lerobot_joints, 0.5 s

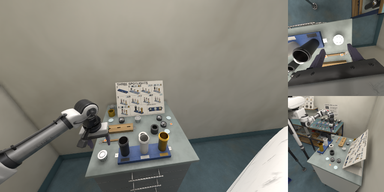R joints -65 97 77 127 -104 -96 134, 612 5 1029, 0 0 -100, 29 96 0, 71. Torso joints 671. Base. Camera 248 -44 1487, 75 -42 -51, -49 -87 0
{"j1.pos": -65.2, "j2.pos": 97.1, "j3.pos": 76.6, "j4.pos": 126.7, "j5.pos": -103.9, "j6.pos": -96.2, "j7.pos": 133.7, "grip.pos": 65, "t1.pos": 671.5, "forward.pos": 0.0, "left.pos": 0.0, "turn_left.pos": 0.0}

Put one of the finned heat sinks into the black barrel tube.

{"j1.pos": -67.0, "j2.pos": 93.3, "j3.pos": 85.0, "j4.pos": 128.0, "j5.pos": -95.4, "j6.pos": -92.1, "j7.pos": 133.1, "grip.pos": 65, "t1.pos": 671.1, "forward.pos": 0.1, "left.pos": 0.0, "turn_left.pos": 0.0}
